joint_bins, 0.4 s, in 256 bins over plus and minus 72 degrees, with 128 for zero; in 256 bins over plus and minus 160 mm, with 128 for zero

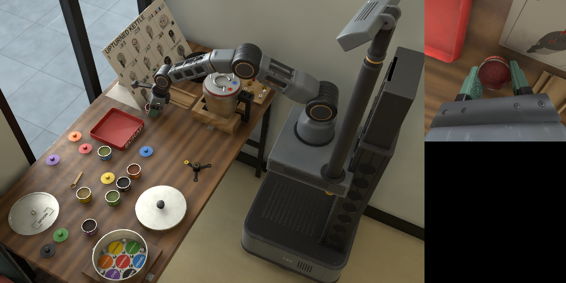R joints -11 59 62 8 40 -21, 700 146 31, 31 16 -94, 45 -89 0, 49. Torso joints 432. Base. Camera -59 1211 1420, 26 -57 -78, -91 -42 0

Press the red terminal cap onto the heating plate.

132 128 128 141 134 89 116 128 128 128 128
